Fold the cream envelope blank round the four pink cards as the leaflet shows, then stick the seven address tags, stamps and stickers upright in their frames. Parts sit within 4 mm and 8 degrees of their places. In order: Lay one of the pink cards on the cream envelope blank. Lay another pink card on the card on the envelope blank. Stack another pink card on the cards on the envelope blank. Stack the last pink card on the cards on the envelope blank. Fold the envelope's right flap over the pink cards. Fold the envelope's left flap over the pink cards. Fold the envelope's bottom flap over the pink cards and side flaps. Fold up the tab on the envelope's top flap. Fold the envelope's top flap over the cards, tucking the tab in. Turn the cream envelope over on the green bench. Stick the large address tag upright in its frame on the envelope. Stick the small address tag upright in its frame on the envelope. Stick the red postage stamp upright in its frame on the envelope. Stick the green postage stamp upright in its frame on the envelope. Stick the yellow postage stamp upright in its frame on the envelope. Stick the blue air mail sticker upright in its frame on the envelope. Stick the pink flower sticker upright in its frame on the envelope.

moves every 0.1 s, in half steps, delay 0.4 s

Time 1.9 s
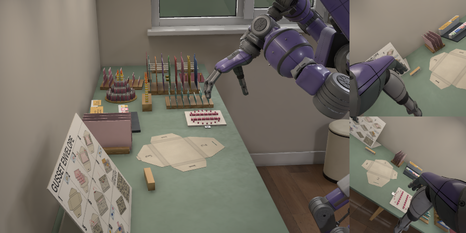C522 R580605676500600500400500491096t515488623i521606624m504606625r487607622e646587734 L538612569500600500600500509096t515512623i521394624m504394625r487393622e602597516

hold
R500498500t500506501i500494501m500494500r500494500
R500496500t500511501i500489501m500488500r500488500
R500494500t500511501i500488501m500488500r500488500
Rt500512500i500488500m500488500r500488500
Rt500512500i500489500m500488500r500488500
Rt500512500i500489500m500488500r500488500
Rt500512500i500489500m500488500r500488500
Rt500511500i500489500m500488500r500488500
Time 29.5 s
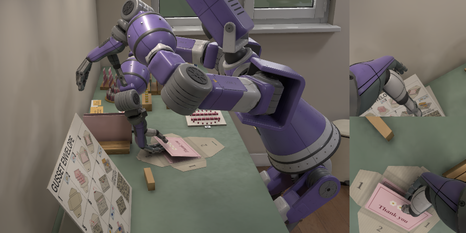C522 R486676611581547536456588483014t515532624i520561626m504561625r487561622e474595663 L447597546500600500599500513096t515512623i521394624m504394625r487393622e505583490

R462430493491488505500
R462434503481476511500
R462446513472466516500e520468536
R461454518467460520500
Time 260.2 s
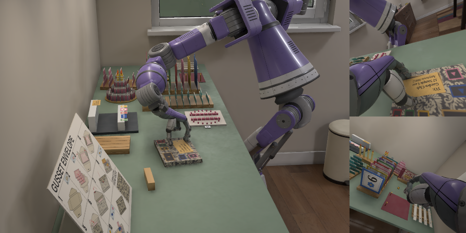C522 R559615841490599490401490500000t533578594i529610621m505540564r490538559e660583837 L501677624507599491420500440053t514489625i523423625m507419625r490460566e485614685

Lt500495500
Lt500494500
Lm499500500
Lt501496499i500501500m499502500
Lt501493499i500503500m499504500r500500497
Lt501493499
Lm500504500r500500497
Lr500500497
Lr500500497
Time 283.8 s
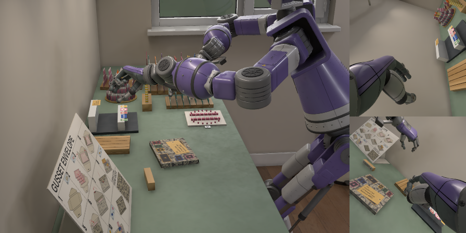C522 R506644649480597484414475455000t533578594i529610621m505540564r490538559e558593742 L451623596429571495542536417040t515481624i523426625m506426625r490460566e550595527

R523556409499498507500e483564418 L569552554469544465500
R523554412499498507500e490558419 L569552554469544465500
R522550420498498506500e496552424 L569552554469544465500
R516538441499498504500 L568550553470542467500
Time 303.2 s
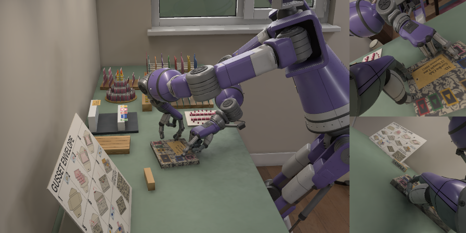C522 R516686608467592478421461453000t533578594i528612620m505540564r490538559e555632703 L492676631483598493409481464040t515480624i524425625m506426625r490460566e520607574

L499504494
L499504492
Ri497475506
L498504493
L501504493
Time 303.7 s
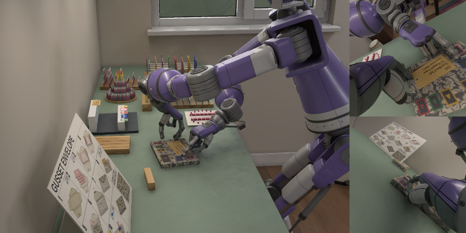C522 R516686608467592478421460453000t533578594i529612621m505540564r490538559e555632703 L492676631483598493409481464040t515480624i524426625m506426625r490460566e520607574

Ri497474506 L501504493i500499500
L499504492
L499504492
L500504490
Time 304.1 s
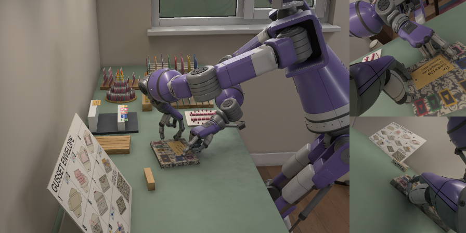C522 R516686608467592478421460453000t533578594i529612621m505540564r490538559e555632703 L492676630483598493409481464040t515480624i524427625m506426625r490460566e520607573

Ri497473506 Li502498500
hold
hold
Ri496473506 L502504491
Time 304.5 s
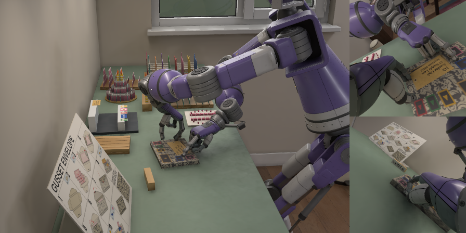C522 R516686608467592478421460453000t533578594i529611621m505540564r490538559e555632703 L492676629482598493409481464040t515480624i522426625m506426625r490460566e520607572

Li503498501
Ri496472506 L502506491
L500506490498502499500
L501506488i504497501
hold
Li505497500
R499530507
hold
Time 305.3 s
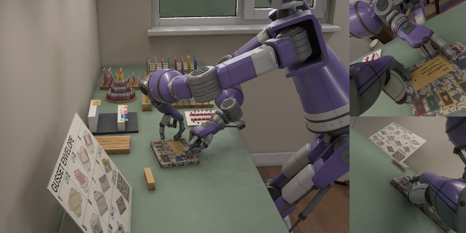C522 R516686608467592478421460453000t533578594i529611621m505540564r490538559e555632703 L493676629482598494409481463040t515480624i522427625m506426625r490460566e521607572

Ri496471506 Li505497501
hold
hold
L503504487i505496500
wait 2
L500502490
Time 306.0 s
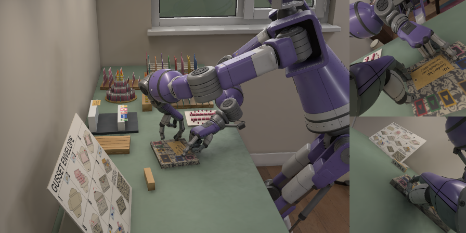C522 R516686608467592478421460453000t533578594i529611621m505540564r490538559e555632703 L493676629482598494409481463040t515480624i524427626m506426625r490460566e521607571

Ri494470506
Li503498501
L501502488
hold
Ri494469505 Li503499500
hold
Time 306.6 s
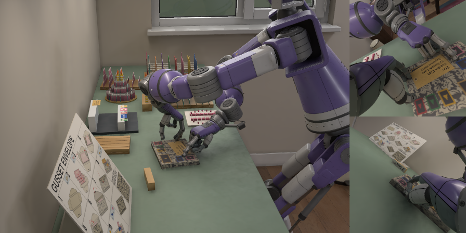C522 R516686607467592478421460453000t533578594i530611621m505540564r490538559e555632703 L493676629482598494409481463041t515480624i524425626m506426625r490460566e521607571

L503500490
hold
Li503499500
L500500490
Li503500500
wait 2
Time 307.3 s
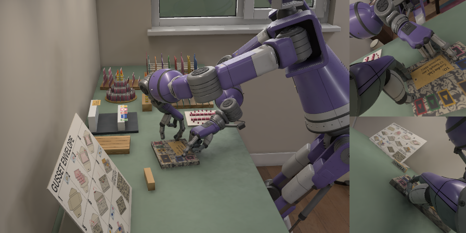C522 R516686607467592478422460452000t533578594i529610621m505540564r490538559e555632703 L493676629482598494409481463040t515480624i524425626m506426625r490460566e521607571

hold
L500498490i502501499
hold
L500498490
Ri494471506
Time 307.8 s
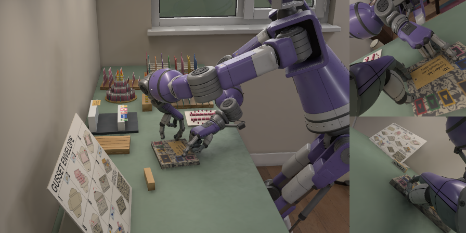C522 R516686607467592478422460452000t533578594i529610621m505540564r490538559e555632703 L493676629482598494409481463041t515480624i524425626m506426625r490460566e521606571

hold
Li502502500
hold
hold
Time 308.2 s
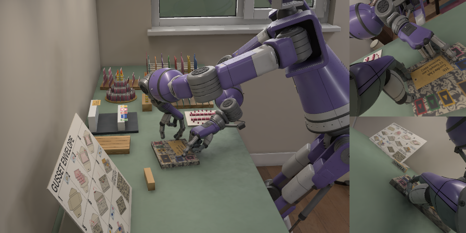C522 R516686607467592478422460452000t533578594i529610621m505540564r490538559e555632703 L493675629482598494409481463041t515480624i524425625m506426625r490460566e521606571

L500498490
Ri494469505 L500496490
L500494490i503502501
L500494490
L500494490
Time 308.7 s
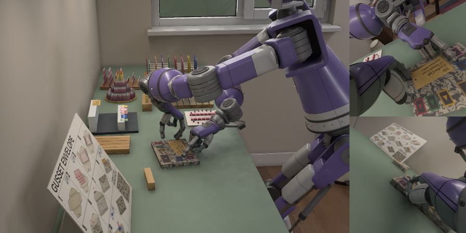C522 R516686607467592478422460452000t533578594i529611621m505540564r490538559e555632703 L493675629482598494409481463040t515480624i524425625m506426625r490460566e521606571

L499494489
L500496487
L500496487
L500496487i502501499
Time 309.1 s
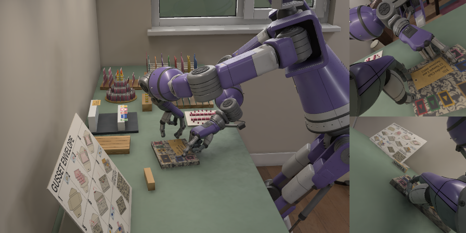C522 R516686607467592478422460452000t533578594i529610621m505540564r490538559e555632703 L493673628482598494409481463040t515480624i524426626m506426625r490460566e521606570

L500498487
hold
hold
L498504493
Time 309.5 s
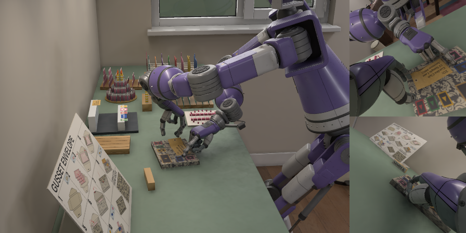C522 R516686607467592478422460452000t533578594i529610621m505540564r490538559e555632703 L493672628482598494409481463040t515480624i524426626m506426625r490460566e521605569

hold
hold
L499506494
L498510496
Ri495470505 L498512496
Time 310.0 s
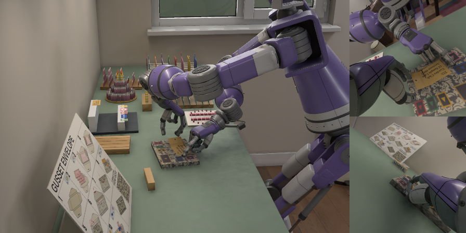C522 R516686607467592478422460452000t533578594i528610621m505540564r490538559e555632703 L494671627482598494409481464040t515480624i524426625m506426625r490460566e521605569

L497514498
hold
L498508493
Li501499501
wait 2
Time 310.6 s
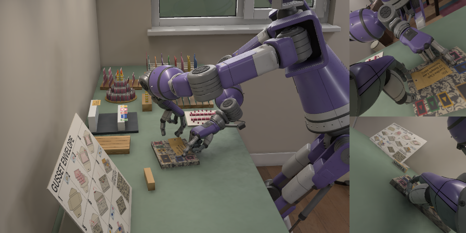C522 R516686607467592478422460452000t533578594i529610621m505540564r490538559e555632703 L493672628483598494409481464040t515480624i524426625m506426625r490460566e521605569

L498506496490500497500
L496508499478496493500i501499500e488492539
L496510499473490489500
L494510498474484488500
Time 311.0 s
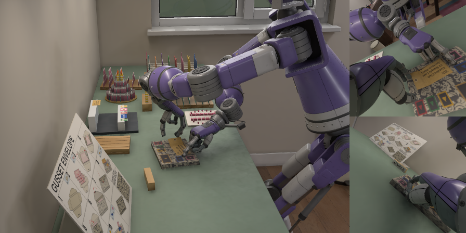C522 R516686607467592478422460452000t533578594i529610621m505540564r490538559e555632703 L493672628483598494409481464040t515480624i524427625m506426625r490460566e521605570

L495508494476476489500
L495508491480470490500i501498500
L493508489486466492500
L494506488491464493500
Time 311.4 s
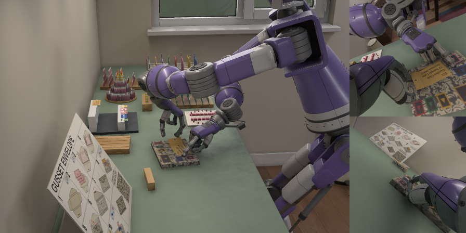C522 R516686607467592478422460452000t533578594i529610621m505540564r490538559e555632703 L493673628488598482409481462040t515480624i524426625m506426625r490460566e519604576

L497504488495462496500
L498504486498462499500
L498504486500462500500
L500504487500460500500i501500501e506496459
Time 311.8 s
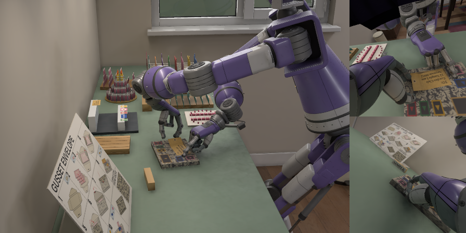C522 R516686607467592478422460452000t533578594i529610621m505540564r490538559e555632703 L493674627500595468417482447040t515480624i524426625m506426625r490460566e518605582

L501502488500462500500
L501502488497464500500
L502502491495464503500i500502500
L502502491495466506500
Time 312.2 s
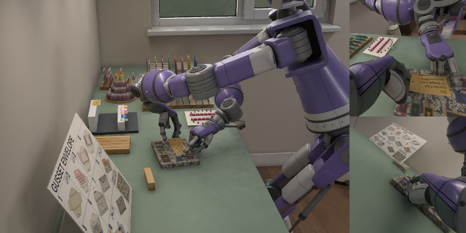C522 R516686607467592478422460452000t533578594i529610621m505540564r490538559e555632703 L493674625511594468435482426041t515480624i524424625m506426625r490460566e519606576

Ri495470505 L502500494496478505500
Li499503499
Li499504499
hold
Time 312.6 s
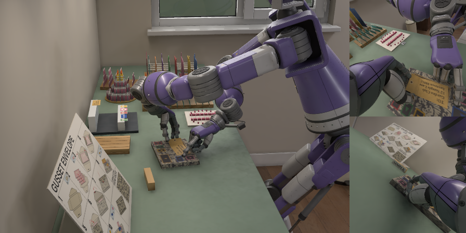C522 R516686607467592478422460452000t533578594i529610621m505540564r490538559e555632703 L494674623518594470457480412041t515480624i525424626m506426625r490460566e521606568

L497502498498500499500
L497504498492496494500i500504499
L497504498485492491500
L497504498481488488500i500505499
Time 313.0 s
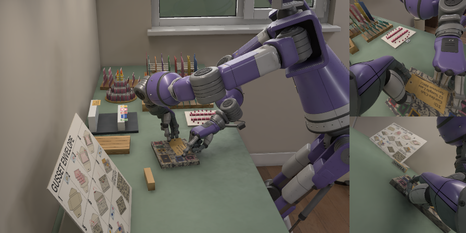C522 R516686607467592478422460452000t533578594i529610621m505540564r490538559e555632703 L494674623519594470466478408041t515480624i524424626m506426625r490460566e522605565

L497504498479486488500
L497502498479484491500
L498502496481484495500i499506500
L498502496483482499500
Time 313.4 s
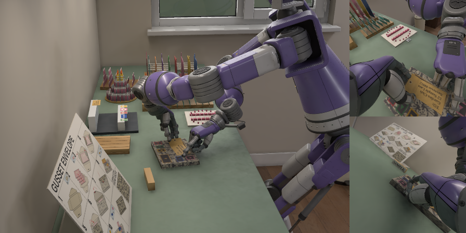C522 R516686607467592478422460452000t533578594i529610621m505540564r490538559e555632703 L494674622525590465469473409041t515480624i524424625m506426625r490460566e521605567

L501502496484482501500
L501502496486482499500
L499502494487482500500i499506500
L499502494487482500500
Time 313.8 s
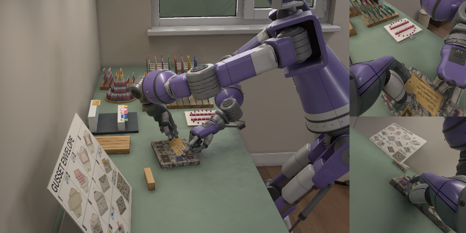C522 R516686607467592478422460452000t533578594i529610621m505540564r490538559e555632703 L495673622534584457478463410041t515480624i524424625m506426625r490460566e520605572

L501502493489480501500i499507499
L501502493492478504500e501486483
L502502491494478505500
L502502491492480504500
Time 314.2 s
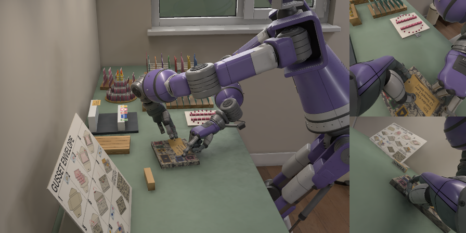C522 R516686607467592478422460452000t533578594i529610621m505540564r490538559e555632703 L495673622539580455488456411041t515480624i524425626m506426625r490460566e519604572

L501504493493484502500
L499504494496490502500
hold
Li500504499
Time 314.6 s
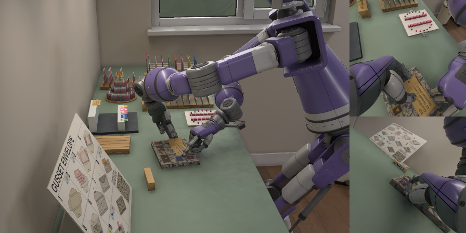C522 R516686607467592478422460452000t533578594i529610621m505540564r490538559e555632703 L496672622545579457505450413040t515480624i524427625m506425625r490460566e520602569

L498506493498500499500i500503500
Lm500501500
hold
L499504494498498499500i499503500m500502500
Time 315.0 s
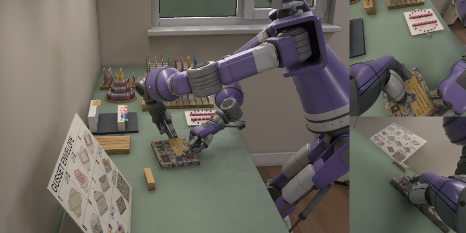C522 R516686607467592478422460452000t533578594i529610621m505540564r490538559e555632703 L496672622546578459510449415040t515480624i524427625m506425625r490460566e520601568

L499504494501490496500
L499502494502480491500
L499502494503474490500i499501499
L500504497503474492500m499502499
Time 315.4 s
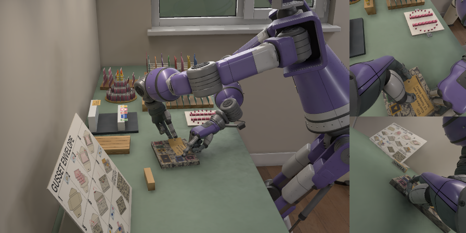C522 R516686607467592478422460452000t533578594i529610621m505540564r490538559e555632703 L496672622547578459511449415040t515480624i524427625m506424626r490460566e520601568

L500504500500474500500
L503500502494476505500i500498500
L505500504489478511500i500497501
L505500506484482518500
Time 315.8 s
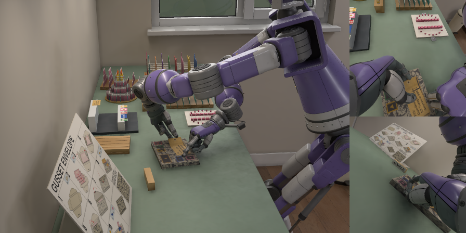C522 R516686607467592478422460452000t533578594i529610621m505540564r490538559e555632703 L497672622556576468520450416039t515480624i523429625m507425625r490460566e521602566

L507500508480486522500m501500501
L507502508476494524500i501500500
L507502508476502524500
L507502508476508524500
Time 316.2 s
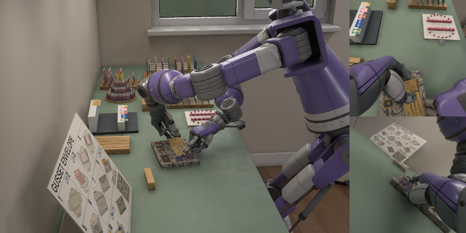C522 R516686607467592478422460452000t533578594i529610621m505540564r490538559e555632703 L498672622557578473536447423039t515480624i523426625m505427625r490460566e523602562

L506502505479514524500e488480519
L505504504481520521500
L503504502486522515500m500499500
L503504500489524507500
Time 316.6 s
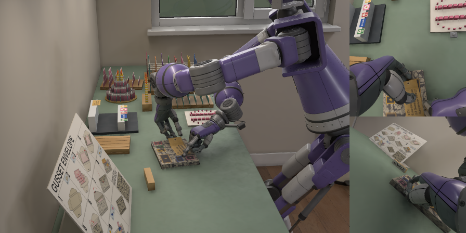C522 R516686607467592478422460452000t533578594i529610621m505540564r490538559e555632703 L498672623545581463548443433040t515480624i524426625m506426625r490460566e522598562

L500502497494526501500
L495502496498526496500
L492500497503524490500
L492500497504520485500
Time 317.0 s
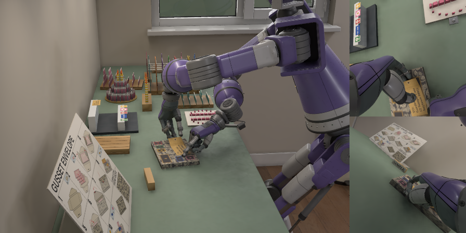C522 R516686607467592478422460452000t533578594i529610621m505540564r490538559e555632703 L499672624525581447548442434040t515480624i524426625m506426626r490460566e519595565

L495500496503510490500
L497500498501504496500
hold
L497502500
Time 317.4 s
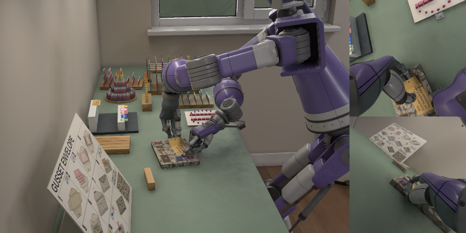C522 R516686607467592478422460452000t533578594i529610621m505540564r490538559e555632703 L498672623519580442532440427040t515480624i524426625m506425626r490460566e519595566

hold
Ri495471505
Lt500497500i499501500m500502500
L497504500t501492499i499504500m500504499r500500499
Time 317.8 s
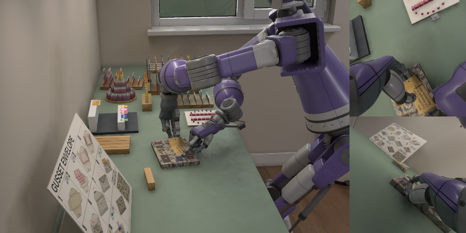C522 R516686607467592478422460452000t533578594i529610621m505540564r490538559e555632703 L498672622519579442528439426040t515480624i524426625m506425626r490460566e519595566

L498504503t500499500i500501500m500501500r500500501
L496504505t500496499i500503499m500503499r500499500
L496504505t500500501i500502500m500502500r500500501
L498504503t500499500i500501500m500501500
